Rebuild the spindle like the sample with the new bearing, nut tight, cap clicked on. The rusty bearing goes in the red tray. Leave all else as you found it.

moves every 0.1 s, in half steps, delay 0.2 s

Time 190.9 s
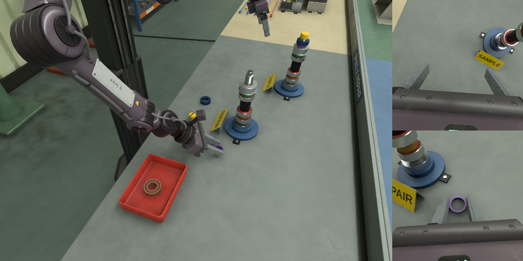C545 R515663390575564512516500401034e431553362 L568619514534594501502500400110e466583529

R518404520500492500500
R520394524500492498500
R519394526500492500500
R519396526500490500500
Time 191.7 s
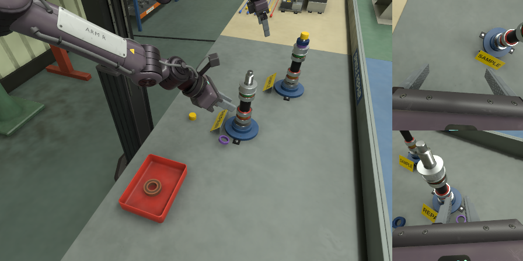C545 R523622399573564521528500404024e422532351 L568619514534594501502500400110e466583529

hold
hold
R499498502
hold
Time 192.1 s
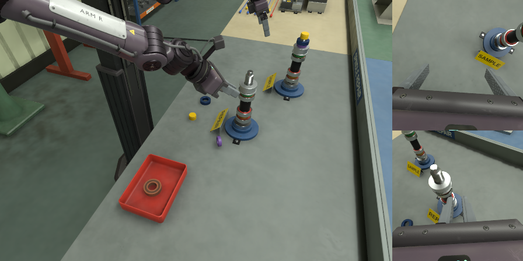C545 R525615401573565523530500405008e421527350 L568619514534594501502500400110e466583530

R492506500500500500540
R480524493500500500540
R465542484500500500540
R451560477500500500540
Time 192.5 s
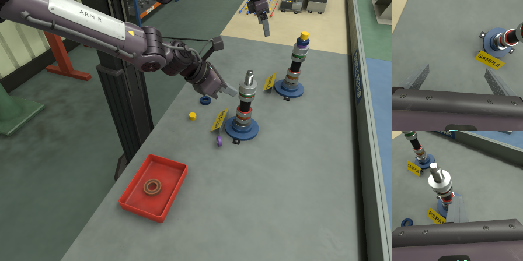C545 R524615401573565523530500405000e421527350 L568619514534594501502500400110e466583529

R444566475500500498540
R454554481500500498533
R470534489
R489514497
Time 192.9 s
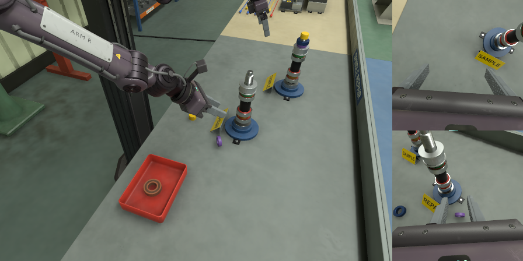C545 R513629395573564523530500405043e417530351 L568619514534594501502500400110e466583529

hold
hold
hold
R499498502
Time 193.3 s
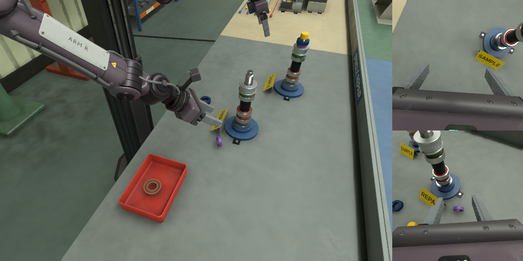C545 R511632394573564523531500405055e417531352 L568619514534594501502500400110e467583529

R499500502502502500500
R500504502518518506500
R500510502537538515500
R501516504551550520500
R503516503557558521500
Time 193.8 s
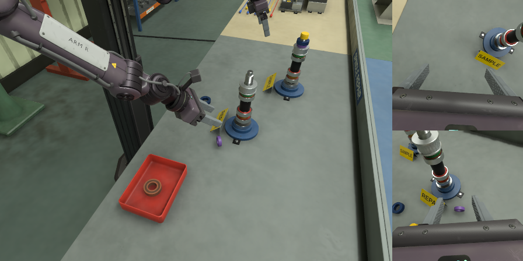C545 R511632394573564523525506403055e417532352 L568619514534594501502500400110e467583529

R501518504559560520500
R501518504559560520500e509514504
R501518504559560522500
R501516504559560522500
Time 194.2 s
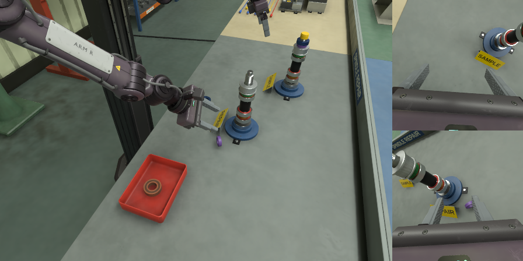C545 R512636394572566520481547414055e417536353 L568619514534594501502500400110e467583529

R501518504559560522500
R501518506559560520500
R501518506556562519500
R501518504556564519500
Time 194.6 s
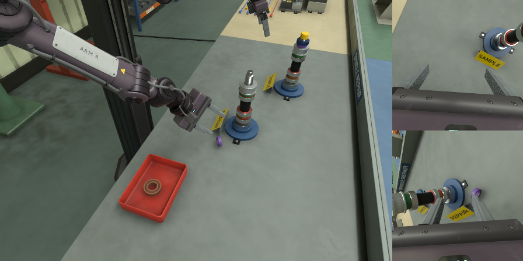C545 R513641395569570518441570460055e418539354 L568619514534594501502500400110e466583529

R500516502556564519500
R501516504554564517500e504516507
R501518504554564517500e506516507
R501518504554566517500
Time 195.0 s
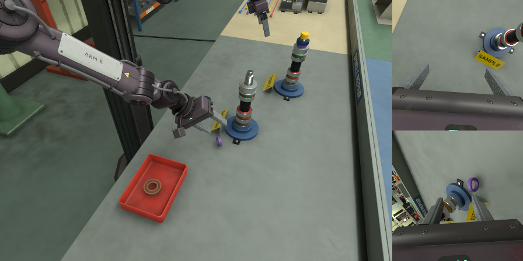C545 R513645395568572516427564524055e418543356 L568619514534594501502500400110e466583529

R501516504556566517500
R501516504556564517500
R500516502550560516500
R501514504543552514500
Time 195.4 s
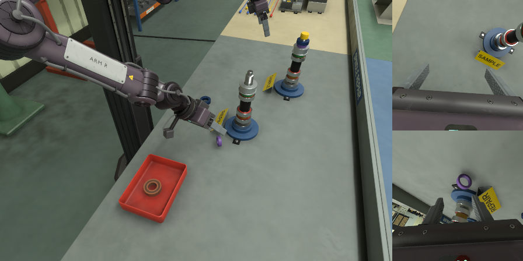C545 R514649396566574514447533578055e418547358 L568619514534594501502500400110e467583530

R501508504527532508500
R499502502511512503500
hold
hold
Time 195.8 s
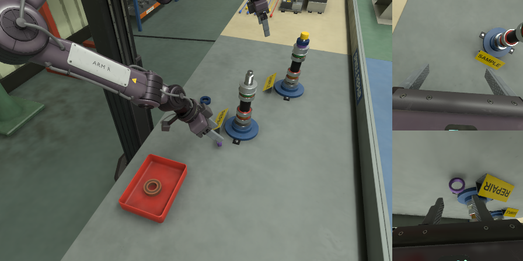C545 R514652396563576513478501598055e418551360 L568619514534594501502500400110e466583530

R499514502
R499530502
R499540502
R500540500498500499500
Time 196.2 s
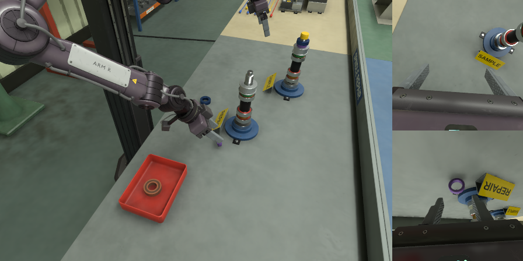C545 R514654396563577514479499598055e418551361 L568619514534594501502500400110e467583530

R498532500e517516510
R497520503500502500460
R500510500500502500460
R499504502500500500460
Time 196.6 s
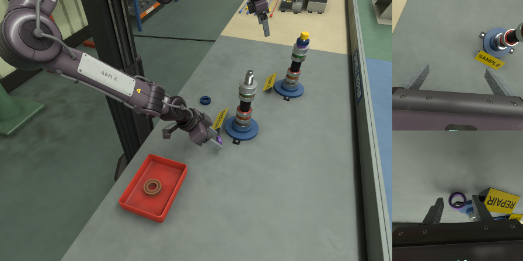C545 R514662396563576513479500598055e421556364 L568619514534594501502500400110e467583530

hold
hold
R500498500500500500460
R500500500500500500466
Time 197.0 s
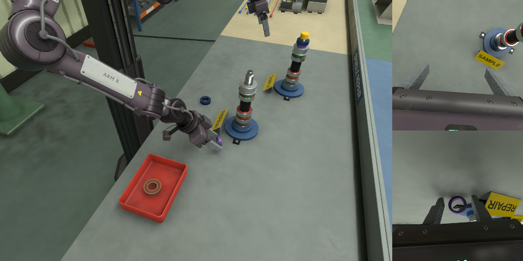C545 R514664396563576513480500598045e421557364 L568619514534594501502500400110e466583529

hold
hold
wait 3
R499478502
R499456502498498500500
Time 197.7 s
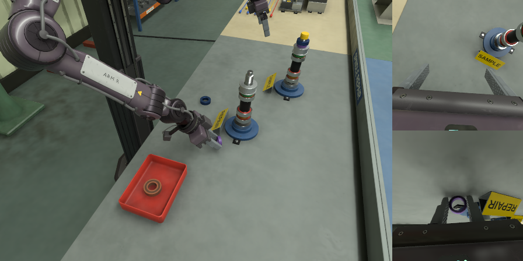C545 R514664396563576513480500598034e422557364 L568619514534594501502500400110e467583529

R503450503491492498500
R506454507484480494500
R508452508470462489500
R511448510455444485500
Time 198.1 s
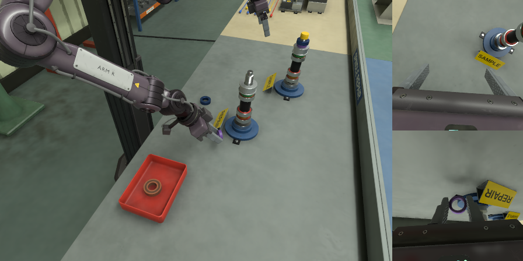C545 R514655397563576513475505597034e419553362 L568619514534594501502500400110e467583529

R514444513450436482500
R514442513450436482500
R514440515448436482500
R514442515448436482500e510468483
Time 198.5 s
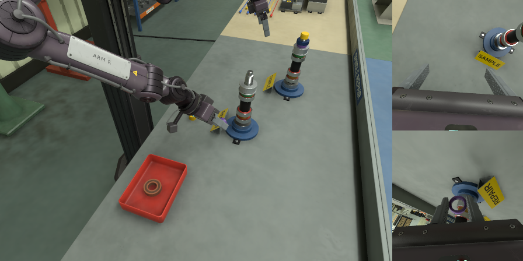C545 R517644399566573515441538571034e419547358 L568619514534594501502500400110e466583529

R512442515448436482500e510466483
R514440515448436482500
R512440515448438482500
R514440515448438480500
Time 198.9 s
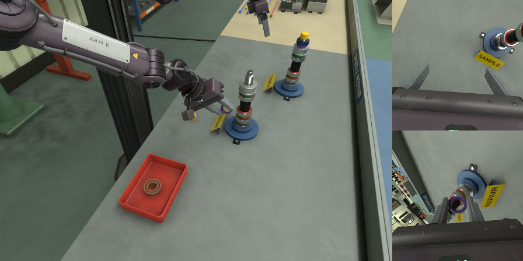C545 R520631402567571519426566516034e420540354 L568619514534594501502500400110e466583530

R514440515447438476500
R514440513447440476500
R514438515447442476500
R514438515447440476500
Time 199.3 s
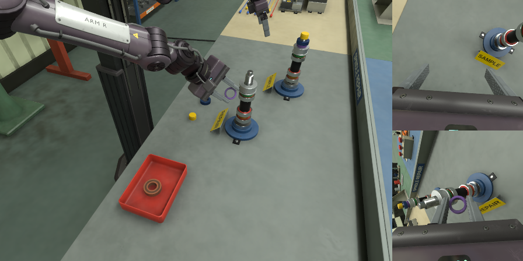C545 R524618404569569523444570455034e420534352 L568619514534594501502500400110e466583530

R514444515446440475500
R514452515446440475500
R514462515449444478500e517484496
R517472518453448479500e526486496
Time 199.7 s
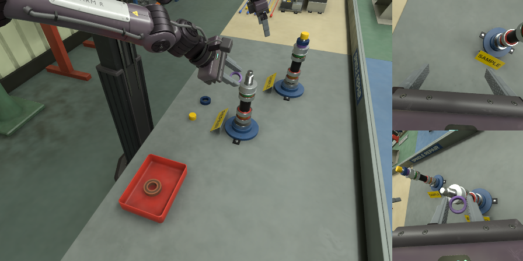C545 R527605407570566526487548413034e420529350 L568619514534594501502500400110e466583530

R527484526460454479500
R538492534465462482500
R538502534471470485500
R532510527479478489500
